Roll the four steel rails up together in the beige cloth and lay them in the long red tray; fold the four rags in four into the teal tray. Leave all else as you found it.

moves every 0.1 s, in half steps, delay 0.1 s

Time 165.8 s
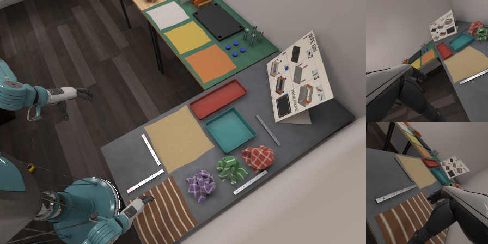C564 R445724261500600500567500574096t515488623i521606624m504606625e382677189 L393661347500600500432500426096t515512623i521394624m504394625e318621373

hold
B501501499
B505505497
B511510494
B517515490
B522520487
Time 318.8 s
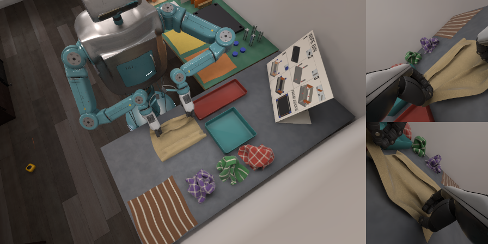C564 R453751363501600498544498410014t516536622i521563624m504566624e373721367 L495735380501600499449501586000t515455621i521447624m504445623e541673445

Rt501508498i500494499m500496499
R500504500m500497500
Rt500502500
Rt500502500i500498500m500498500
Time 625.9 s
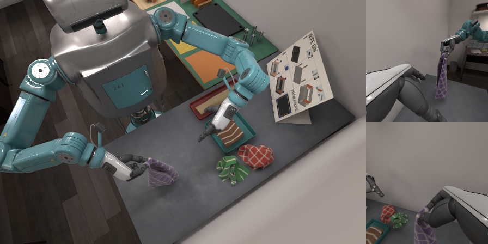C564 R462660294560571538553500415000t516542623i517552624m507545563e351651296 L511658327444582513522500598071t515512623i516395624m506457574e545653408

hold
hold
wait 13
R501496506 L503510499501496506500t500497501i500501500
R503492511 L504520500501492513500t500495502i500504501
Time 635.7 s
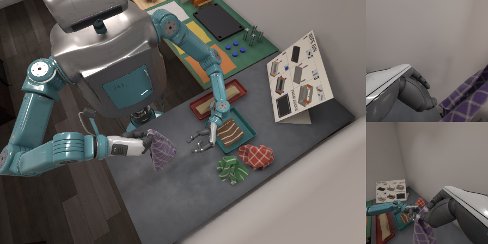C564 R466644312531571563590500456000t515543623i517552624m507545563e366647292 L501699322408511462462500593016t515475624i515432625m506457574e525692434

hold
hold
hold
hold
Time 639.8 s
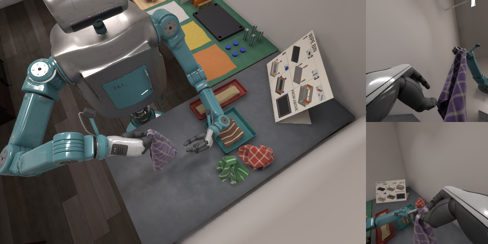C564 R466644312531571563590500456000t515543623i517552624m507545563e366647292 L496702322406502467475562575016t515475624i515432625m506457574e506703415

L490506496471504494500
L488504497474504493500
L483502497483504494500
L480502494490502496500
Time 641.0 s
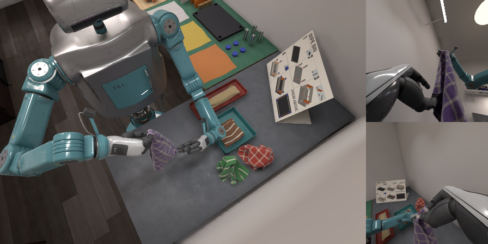C564 R466644312531571563590500456000t515543623i517552624m507545563e366647292 L489703320405500470481579559016t515475624i515432625m506457574e502702406

L482502498t500498500i500502500m500500501
L483502497t500496499i500504499m500500499
L485502498t501489497i501511497m500500498
L488500497t500497500i500503500m500499500
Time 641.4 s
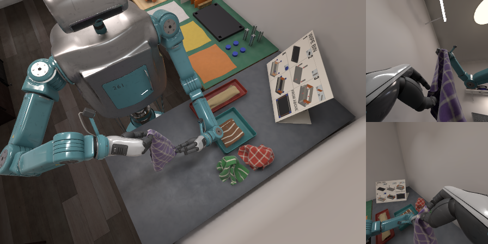C564 R466644312531571563590500456000t515543623i517552624m507545563e366647292 L485704319405500470482579559011t515471624i516435625m506457574e500703406

L490500496i500501501m500500501
L492500497t499502502i499498502
Lt500499501i500502501
L498500499t500498500i500503499
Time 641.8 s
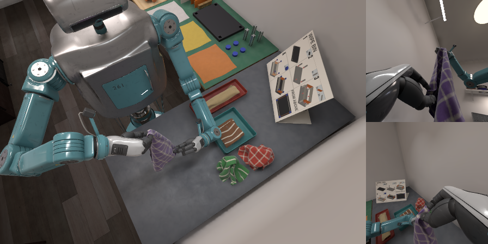C564 R466644312531571563590500456000t515543623i517552624m507545563e366647292 L483704319405500470482579559006t515468624i515438626m506457574e499704407

Lt501490497i502511496m500500497
Lt500496500i500503500m500500501
Lt501494499i501505499m500500499
Lt501489496i502510496m500500498
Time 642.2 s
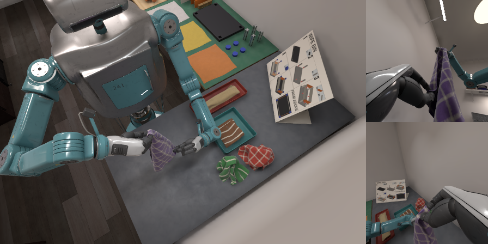C564 R466644312531571563590500456000t515543623i517552624m507545563e366647292 L483704319405500470481579559000t515462623i516445624m506457574e499704406

Lt500503501i500498501m500500501
Lt500496499i500504499m499500500
Lt501488496i502512496m500500498
Lt502484494i503516493
Lt502483493i503516493m501500497
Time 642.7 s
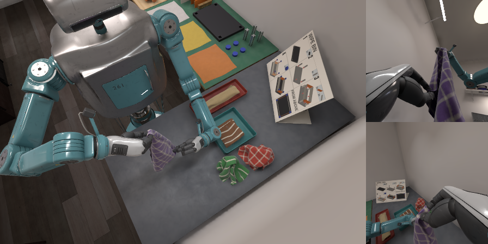C564 R466644312531571563590500456000t515543623i517552624m507545563e366647292 L483704319405500470481579559000t516459623i518448624m506456572e499704406

L500500500t502480491i502519491m500500497
R500500500 Lt502481491m500500497
Li500518490m500500497
Lt505481492i502519490m500500497
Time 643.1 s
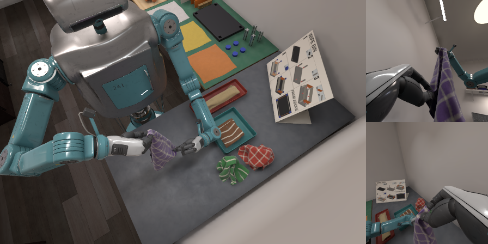C564 R466644312531571563590500456000t515543623i517552624m507545563e366647292 L483704319405500470481579559000t513457622i518449624m506456568e499704406

Lm500500497
Lm500500497
Lm500499498
Lt505481491m500499498
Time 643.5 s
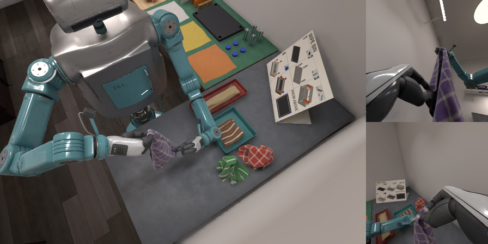C564 R466644312531571563590500456000t515543623i517552624m507545563e366647292 L483704319405500470481579559000t513457622i518449624m506455563e499704406

Li502520490
Lm500499499
R498504492499502502500 L507494500507498497500
R494514480495508504500 L518486497519494493500t505480491
R492518471491512506500 L527480498527492491500
R492520471490514505500 L530478497527490491500
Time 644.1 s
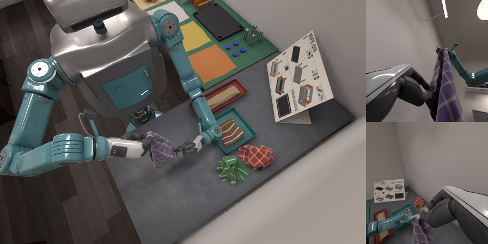C564 R465646309532573560588500453000t515543623i517552624m507545563e364647292 L486702318406506468483574565000t512457622i518449624m506455563e502704412

R493520470490514505500 L528478496527488491500e539494543
R491522469491514506500 L528478496527488491500i503520489
R491520469491514506500 L528478496527490491500
R493520470489514507500e486490500 L529478495527490491500
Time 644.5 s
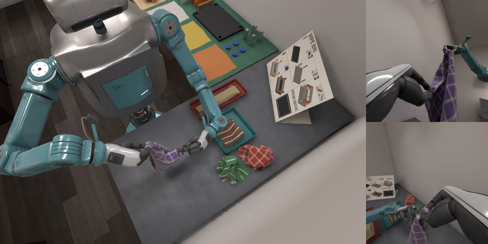C564 R463650302534578552583501444000t516543623i517552624m507545563e361646293 L492698317409520463482561577000t511457622i518450624m506455563e511702420

R493520470489514507500 L529476495527488491500i504519490
R493518470491514506500 L528476496527488491500
R495522471491514506500 L525478494527488491500
R495524471491514506500 L524476492525488490500
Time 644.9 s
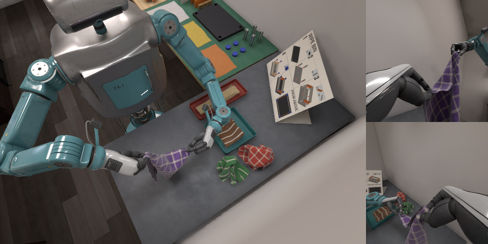C564 R462655295535583542577500436000t516543623i517552624m507545563e359645293 L498693316414534461479545587000t511457622i517450624m506455563e522695425

R495526474493512507500 L521474489524486489500
R497526475493512507500 L516474489524484489500
R499526476493512507500 L514474490524484489500
R499526476493512507500 L516474489524484489500
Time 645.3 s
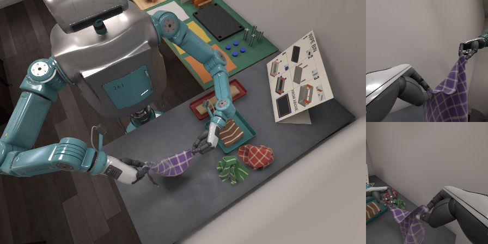C564 R461660289534587534570500429000t516542623i517552624m507545563e359645293 L502689314422548460473531591000t510457622i517450624m506455563e534683426

R499528476493512507500 L515474488522482490500
R499528476493512507500 L515474488522482490500
R499528476493510507500 L515474488524482489500e521462478
R499526476493510507500 L516474486524482489500
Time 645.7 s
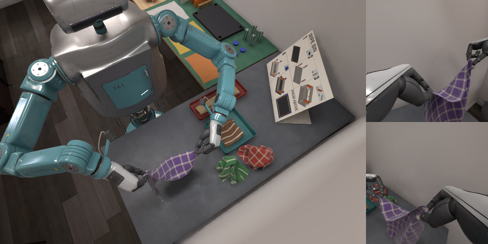C564 R461666284532591527564500423000t516542623i517552624m507545563e360646293 L506684311431561460463518591000t510457622i517450623m506455563e540673423

R499526476493512507500 L514474485524482489500
R500528474493512507500 L513474487524484489500
R500528474493512507500 L514474485524484489500
R499528476493512507500 L514474485524482489500
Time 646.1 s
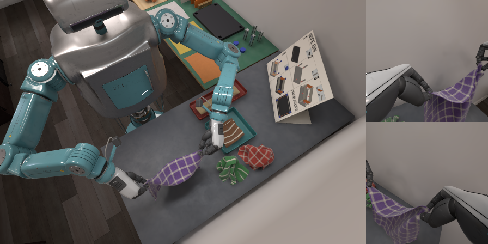C564 R460672279529593521558500419000t516542623i517552624m507545563e361647293 L509679309440571463454508589000t510457622i517451623m506455563e542669417

R497520482494508506500 L511480490517486492500
R498508492498504503500
L502500501503500499500
L500500500
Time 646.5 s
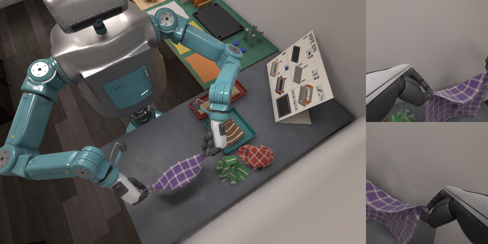C564 R460676275526595516553500415000t517542623i517552624m507545563e363648293 L511676307448579466446500584000t510457622i517451623m506455563e542665410

hold
hold
hold
hold
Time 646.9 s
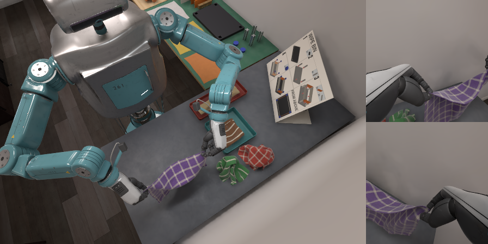C564 R460676275526595516553500415000t517542623i517552624m507545563e363648293 L511676307448579467447500585000t510457622i517451623m506455563e542665410

hold
hold
hold
hold
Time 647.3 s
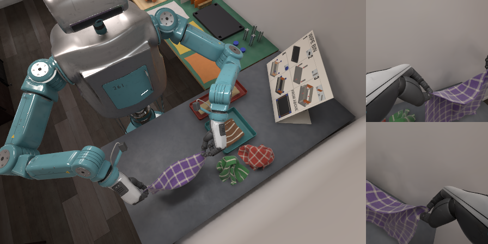C564 R460676275526595516553500415000t517542623i517552624m507545563e363648293 L511676307448579467447500585000t510457622i517451623m506455563e542665410

hold
hold
hold
hold
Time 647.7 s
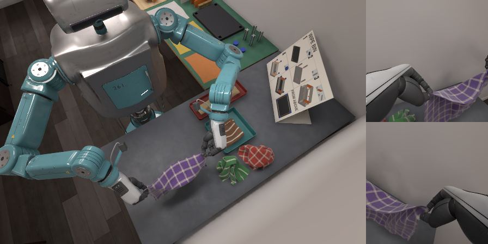C564 R460676275526595516553500415000t517542623i517552624m507545563e363648293 L511676307448579467447500585000t510457622i517451623m506455563e542665410

hold
hold
hold
hold
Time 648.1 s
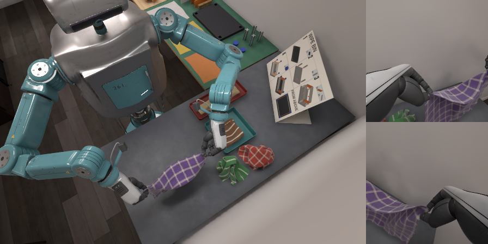C564 R460676275526595516553500415000t517542623i517552624m507545563e363648293 L511676307448579467447500585000t510457622i517451623m506455563e542665410

hold
hold
hold
hold
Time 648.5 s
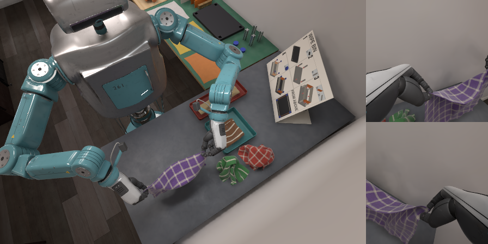C564 R460676275526595516553500415000t517542623i517552624m507545563e363648293 L511676307448579467447500585000t510457622i517451623m506455563e542665410

hold
hold
hold
hold
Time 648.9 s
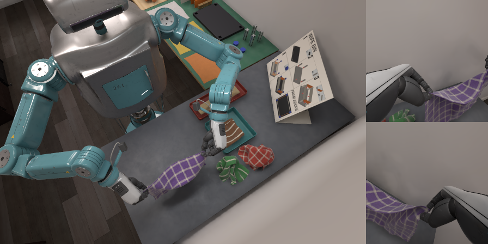C564 R460676275526595516553500415000t517542623i517552624m507545563e363648293 L511676307448579467447500585000t510457622i517451623m506455563e542665410

hold
hold
hold
hold
R503502488498500499500 L508500491500500496500
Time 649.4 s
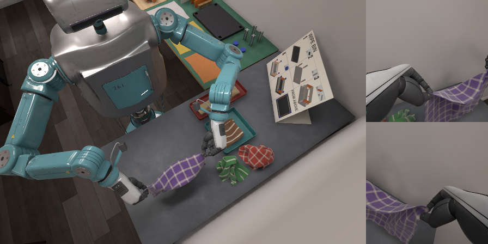C564 R460676275526595516553500415000t517542623i517552624m507545563e363648293 L511676307448579467447500585000t510457622i517451623m506455563e542665410

R508504476497500498500 L516500482500500493500
R509504470495500497500 L519502477498500492500
R509504470495500497500 L519502477498498492500
R507504469495500497500 L519500477498498492500
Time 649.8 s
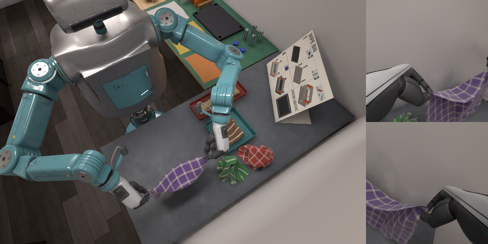C564 R461676271528595514553497415000t517542623i517552624m507545563e364649293 L514676304451581467447503585000t510457622i517451623m506455563e541664408

R507504469495500497500e503498499 L517500477498500492500
R509504470495500497500e503496499 L517502477498500492500
R509502470495500497500 L519502477497498493500
R508502472495500497500 L519500477497498493500
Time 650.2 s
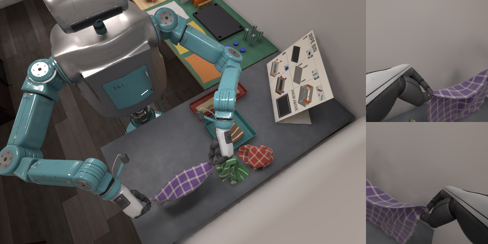C564 R463677263530595511553493416000t516542623i517552624m507545563e365649292 L519676298457583465447507584000t510457622i517451623m506455563e540663403

R507504474495502497500 L518500478498500492500
R504502482 L510500487
R501500494498500499500
R500500500
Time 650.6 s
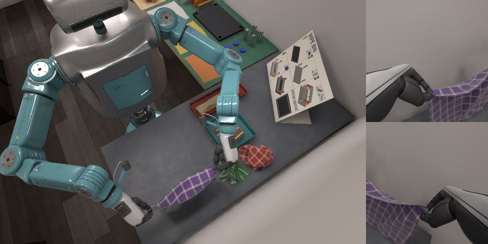C564 R465678258531595508553490416000t516542623i517552624m507545563e366649292 L522676294460584464447511584000t510457622i517451623m506455563e539663401

hold
hold
hold
hold
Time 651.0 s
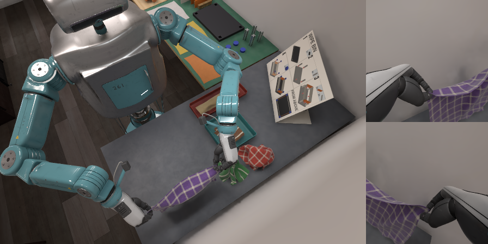C564 R465678258531595508553489416000t516542623i517552624m507545563e366649293 L522676294460584464447511584000t510457622i517451623m506455563e539663401

hold
hold
hold
hold
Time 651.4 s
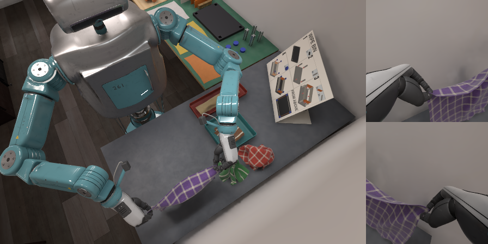C564 R465678259531595508553489416000t516542623i517552624m507545563e366649293 L522676294460584464447511584000t510457622i517451623m506455563e539663401

hold
hold
hold
hold
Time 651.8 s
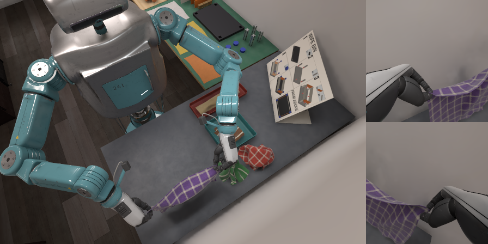C564 R465678259531595508553489416000t516542623i517552624m507545563e366649293 L522676294460584464447511584000t510457622i517451623m506455563e539663401

R493514507498500499500 L498516511498500499500
R483528515497500498500 L493530522497500498500
R480532521495500497500 L490536527497500498500
R479532522 L489532526497500498500
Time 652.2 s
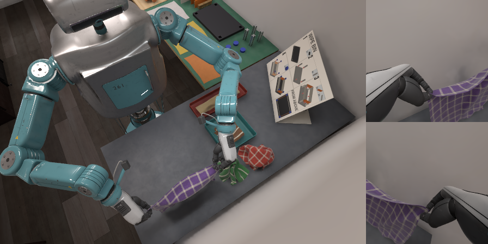C564 R463682261532594506553488416000t516542623i517552624m507545563e362652294 L521680297461584463447512584000t510457622i517451623m506455563e540666406

R481530526 L486530527
R480528528 L484528530
R479526529 L481528531
R481526531 L481526531
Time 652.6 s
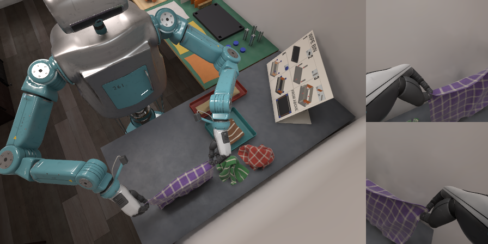C564 R458688266533594505553486416000t516542623i517552624m507545563e356655295 L518687303462584462447514584000t510457622i517451623m506455563e540670412

R481526531 L481526531e503506530
R481526531 L481526531
R481524531 L480524532502500501500
R481524531503500502500 L480524532503500502500
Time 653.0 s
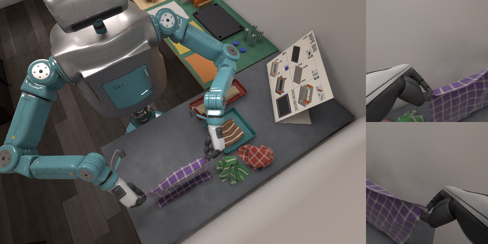C564 R454693273533594505553486416000t516542623i517552624m507545563e351658298 L514692310461584462447514584000t510457622i517451623m506455563e540672419

R481524531 L481522531503500502500
R478524531503500502500 L481522531503500502500
R480524532503500502500 L480524532505500503500
R480522532503500502500e480500506 L480524532
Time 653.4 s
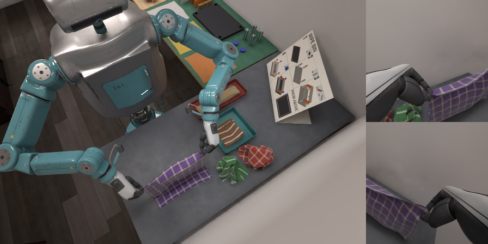C564 R450699280532595507553489416000t516542623i517552624m507545563e347660300 L509697317460584464447511584000t510457622i517451623m506455563e540674424

R480522532505500503500 L480522532503502502500
R481522531 L478522531503502502500
R478522531503500502500 L478522531505500503500
R479522534505500503500 L480522532505500503500
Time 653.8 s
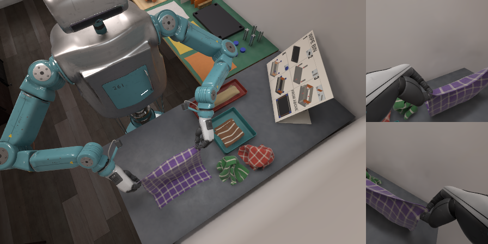C564 R446703287530595510553492416000t516542623i517552624m507545563e343660301 L505702324459584466447508584000t510457622i517451623m506455563e539675429

R480520532505500503500 L480520532503500502500
R480520532505500503500 L479520534505500503500
R479518534505500503500 L479518534506500501500
R479518534 L479518534505500503500
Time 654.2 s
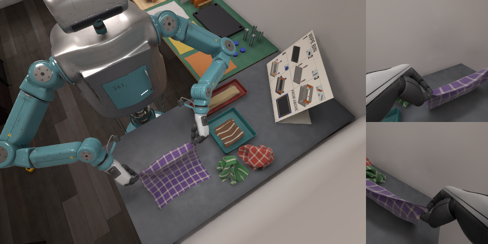C564 R441708294528595513553496415000t516542623i517552624m507545563e340661303 L500707331457585469447504584000t510457622i517451623m506455563e539676434

R479518534505500503500 L477518533505500503500e501498522
R479520534505500503500 L479518534505500503500e500496519
R479518534505498503500 L479518534505500503500
R479518534505500503500 L479520534505500503500
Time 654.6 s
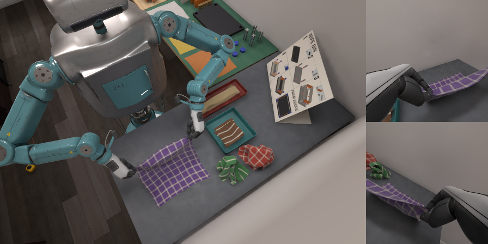C564 R436712301526595516553500415000t516542623i517552624m507545563e337662306 L496710339455585471446500584000t510457622i517451623m506455563e538676439

R480518532505500503500 L479520534
R481518531 L479518529503500502500
R486510519502500501500 L487510518
R495504508 L496504507
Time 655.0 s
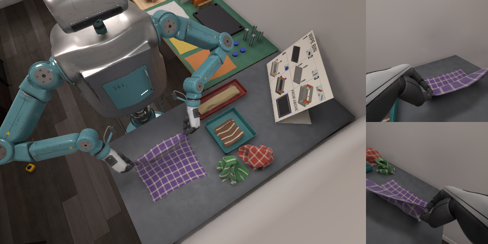C564 R432715308525595519553503415000t516543623i517552624m507545563e334663308 L491714345454585474446497584000t510457622i517451623m506455563e537677443

hold
hold
hold
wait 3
R505504489503500502500 L508502486503500502500
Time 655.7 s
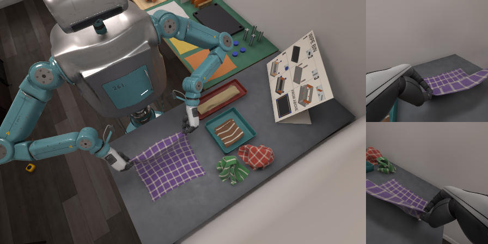C564 R432715309525595519553503415000t516543623i517552624m507545563e334663308 L491714346454585474446497584000t510457622i517451623m506455563e537677443

R510508480505500503500 L516506475507500504500
R512510477507500504500 L520508468507500504500
R511510479507500504500e517494487 L522508469507500504500
R513510480507500504500 L521506471507500504500
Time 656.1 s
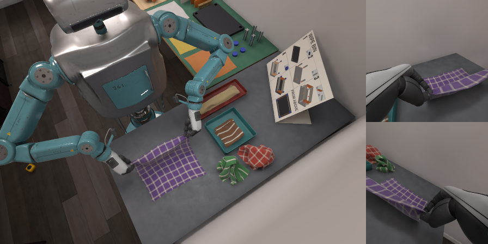C564 R434717305522595523553508416000t516543623i517552624m507545563e337663306 L494716341452584477447492584000t510457622i517451623m506455563e538677437

R512510477507500504500 L519508469507500504500
R512512477507500504500 L518512471507500504500
R514514478507500504500 L517514473507500504500
R514516478507500504500 L519518474507500504500
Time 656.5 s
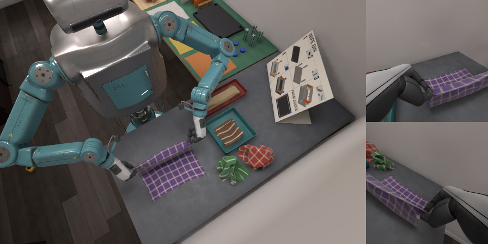C564 R436720300519594528553514416000t516543623i517552624m507545563e341663304 L498718334449584482447486584000t510457622i517451623m506455563e538678431

R514520478507500504500 L516522475507500504500
R514522478507500504500 L516522475507500504500
R514522478507500504500 L515522476507500504500
R514520478507500504500 L518522476505500503500e498498473
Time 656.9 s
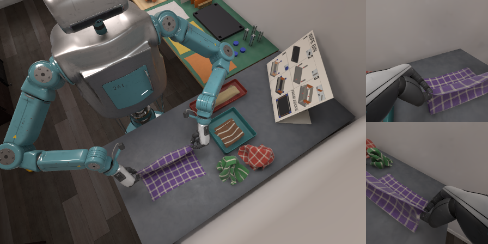C564 R439723296516593532553519417000t516543623i517552624m507545563e345664302 L501722330446583486448480583000t510457622i517451623m506455563e537679427

R514520478507500504500 L515524476505500503500
R515522476507500504500 L515524476507498504500
R515524476505500503500 L515526476507498504500
R514522478505502503500 L517524477508500503500
